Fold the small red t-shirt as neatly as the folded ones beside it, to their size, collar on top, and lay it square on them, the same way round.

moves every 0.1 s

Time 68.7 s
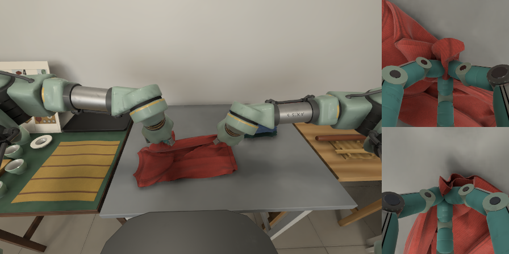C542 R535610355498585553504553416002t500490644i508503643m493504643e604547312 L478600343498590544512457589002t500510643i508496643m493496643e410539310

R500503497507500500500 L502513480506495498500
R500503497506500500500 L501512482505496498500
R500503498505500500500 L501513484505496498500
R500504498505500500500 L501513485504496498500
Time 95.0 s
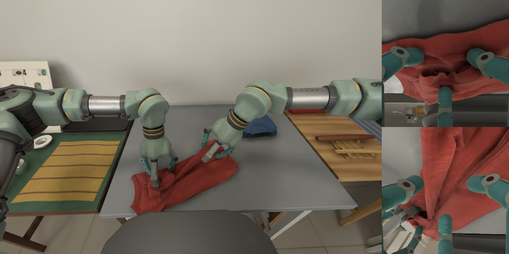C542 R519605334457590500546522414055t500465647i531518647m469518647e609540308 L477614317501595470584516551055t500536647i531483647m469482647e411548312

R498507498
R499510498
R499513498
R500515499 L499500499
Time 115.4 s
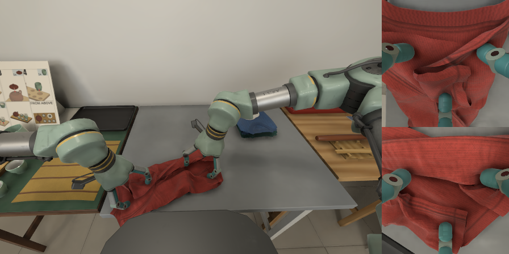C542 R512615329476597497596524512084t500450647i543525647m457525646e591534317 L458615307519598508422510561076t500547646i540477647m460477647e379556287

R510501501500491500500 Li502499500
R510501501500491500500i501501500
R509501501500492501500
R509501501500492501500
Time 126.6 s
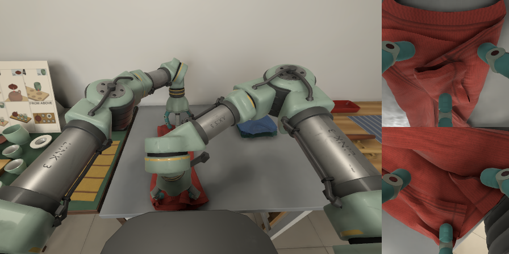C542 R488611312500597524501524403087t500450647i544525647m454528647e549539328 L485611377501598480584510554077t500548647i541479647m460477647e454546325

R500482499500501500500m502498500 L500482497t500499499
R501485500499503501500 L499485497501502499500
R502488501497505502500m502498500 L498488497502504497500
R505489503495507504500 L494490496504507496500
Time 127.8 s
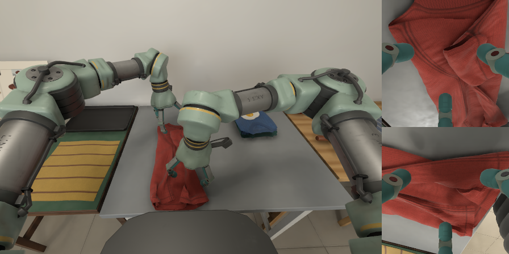C542 R504602315491599510475507404084t500450647i543525647m457525647e578542322 L478603370510599492594493534077t500547646i540477647m460477647e431539317

R542494527494511506500 L461494491506511494500
R545495529493511506500 L458496491506510494500
R547496531493511506500 L455496490506510494500
R550496533493511506500 L452497490506510494500
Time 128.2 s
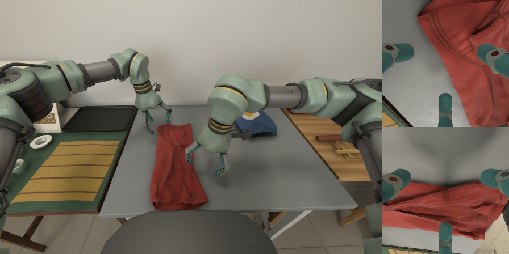C542 R517601324485599504463498407084t500450647i543525647m457525647e596545316 L466602368516599497596486523077t500547646i540477647m460477647e415539312

R550497533494511506500 L452497490505510494500
R539498526495508504500 L463498492504508496500
R524499515
R510499506499502501500
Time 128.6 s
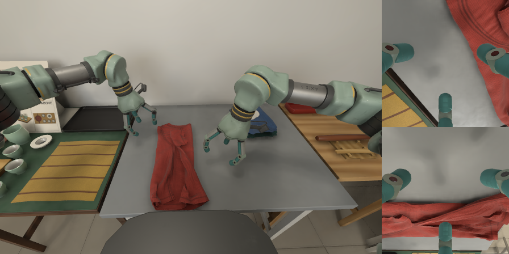C542 R530600333480598499455490411084t500450647i543525647m457525647e608547310 L454602365521598500597480513077t500547646i540477647m460477647e402540306

hold
hold
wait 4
R499498499
hold
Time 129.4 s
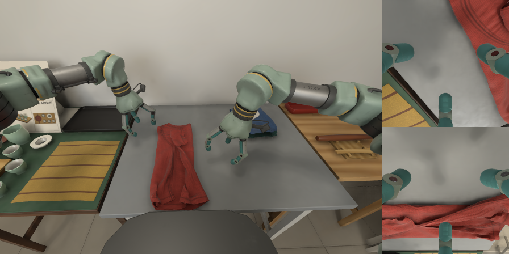C542 R531600334480598499454490412084t500450647i543525647m457525647e608548310 L453602365521598500597480513077t500547646i540477647m460477647e402540306

hold
hold
R489499511500500499500t500502500i498499500m502499500
R478499523500499497500t500505499i494496499m506496499
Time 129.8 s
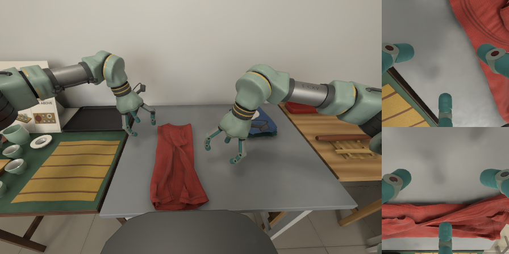C542 R529600335480598499454490412083t500451647i543525647m457525647e608547310 L453602365520598500597480513077t500547646i540477647m460477647e402540306

R468500533500498496500t500503500i497498500m503498500
R464500536501498496500t500506499i493496499m507496499
R465500535501498496500t500515497i482490496m518490496 L499499499
R467500533501498496500t500505500i496498500m504498500
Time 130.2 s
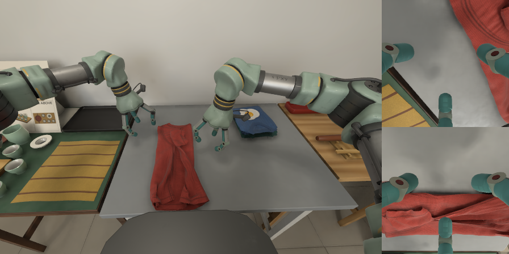C542 R519601346484599499456492411057t500462645i531518645m469518645e594545317 L453602365521598500597480513077t500547646i540477647m460477647e402540306

R470500531501498496500t500505500i495497500m506497500
R471501530501499496500t500497502i503502502m497502502
R473501528501499496500t500500501i502501501m498501501
R475501526501499496500t500502501i500500501m499500501
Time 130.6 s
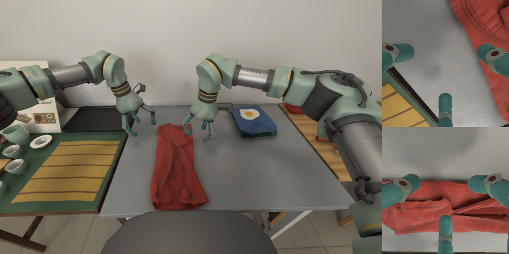C542 R511601354488599499457494410059t500461647i532519646m469518646e580544321 L453602365521598500597480513077t500547646i540477647m460477647e402540306

R477502523501498496500t500504499i496498499m504497499
R479502520501498496500t500503500i498498500m503498500
R481502517501498496500t500505499i495497499m506497499
R483503515501498496500t500511498i488493497m512493497
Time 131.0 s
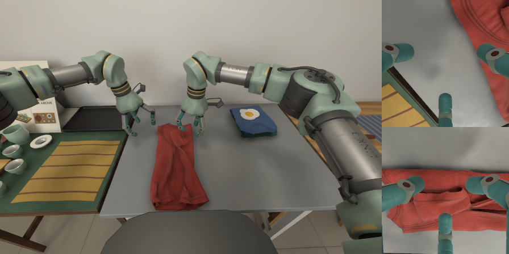C542 R504602362493600499459496409050t500467646i528516646m472516646e568543323 L453602365521598500597480513077t500547646i540477647m460477647e402540306

R485503513501498496500t500501500i499500500m501499500
R487504510501498496500t500507498i491495497m509495497
R489504507501498496500t500500501i502501502m497502502
R491504504501498496500t500504500i496498500m504498500
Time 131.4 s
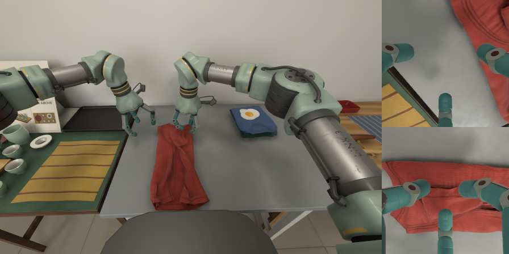C542 R499604365498600500461499408037t500473645i522513645m478513645e559542324 L453602365521598500597480513077t500547646i540477647m460477647e402540306

R493507502t500499501i502501502m497502502
R496510501t500502499i497498499m504498499
R497514499t500507498i491494497m510494497
R498517499t500501500i499499500m501499500
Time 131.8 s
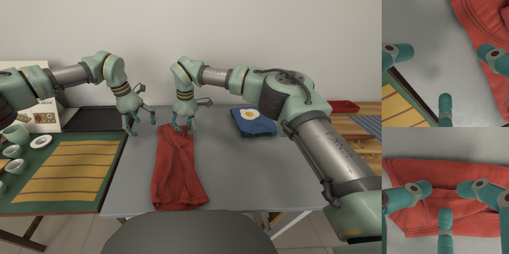C542 R498607366500600500462500408027t500476644i518510644m483510644e555544324 L453602365521598500597480513077t500547646i540477647m460477647e402540306

R499517498t500504499i495497498m505497498
R500515499t500496502i506504503m493504503
R501513499m495503502
R501511498t500497502
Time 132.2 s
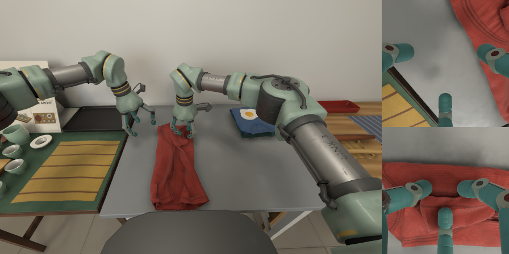C542 R497613366500600500462500408035t500474646i522513646m479512646e555547324 L453602365521598500597480513077t500547646i540477647m460477647e402540306

hold
hold
R501500499
hold
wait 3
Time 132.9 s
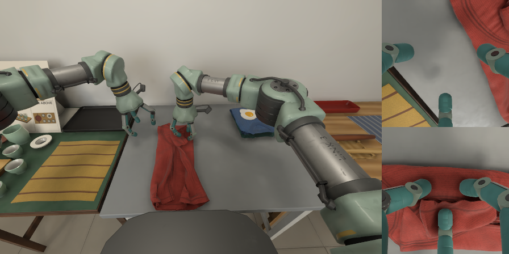C542 R497614366500600500462500408037t500474647i523513647m478513646e555548324 L453602365521598500597480513077t500547646i540477647m460477647e402540306

hold
R502499498
hold
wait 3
R501501499
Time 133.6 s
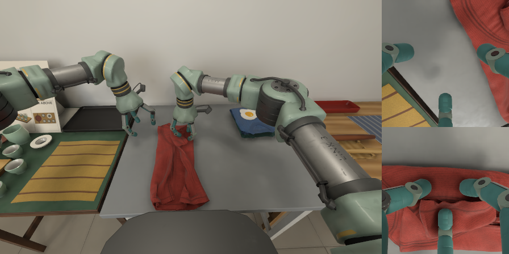C542 R497614366500600500462500408037t500474647i523513647m478513646e555548324 L453602365521598500597480513077t500547646i540477647m460477647e402540306

R501504499
R501507499
R501507499
Rm499501500
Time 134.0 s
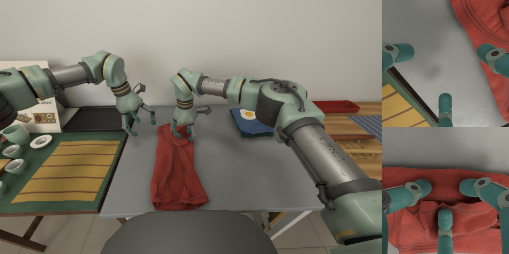C542 R497616366500600500462500408036t500474647i523513647m478513646e555549325 L453602365521598500597480513077t500547646i540477647m460477647e402540306

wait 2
Rm498501501
R502501499
Rm498502502
Rt500499500
hold
Rm497502502
hold
Ri500499500
hold
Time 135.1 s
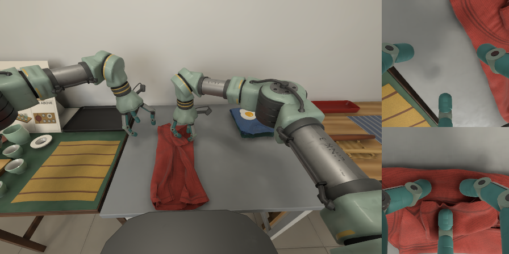C542 R497616366499600500462500408037t500474646i523513647m478513646e555550325 L453602365521598500597480513077t500547646i540477647m460477647e402540306

hold
Rt500496500i502501500m494503502
R501501498
R500501498t500493500i504503500m491505502
R499501498t500494500i504503500m490505502
Rt500492500i507504500m488507501
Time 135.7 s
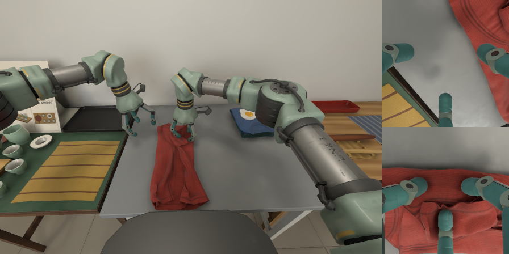C542 R497616366499600500462500408044t500468646i526515647m475514647e555550325 L453602365521598500597480513077t500547646i540477647m460477647e402540306

R498501498i506504500m488507501
Ri505503500m486507501
R498501497t500499500m488506501
Rt500498500i505502500m488507500
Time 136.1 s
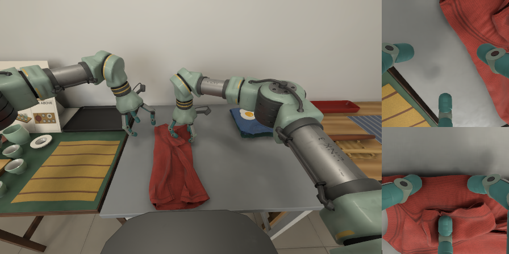C542 R497616366499600500461500408059t500462646i531518646m466519646e554550325 L453602365521598500597480513077t500547646i540477647m460477647e402540306

R498501497i503501500
R498501498500500499500t500496500i504502500m490506500
R498501498
Rt500495500i504503500m493504500
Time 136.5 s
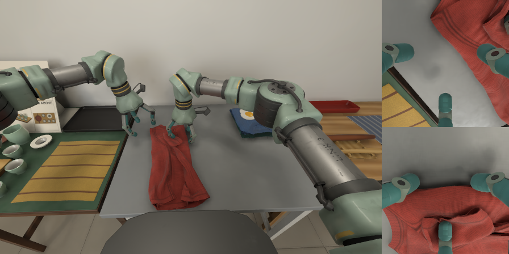C542 R496616366499600500461500408071t500459646i535520646m458524646e553550325 L453602365521598500597480513077t500547646i540477647m460477647e402540306

R499501498m495503501
R499501498t500495500i505503500m495503501
R498501498
Rt500495500i505502500m495503501
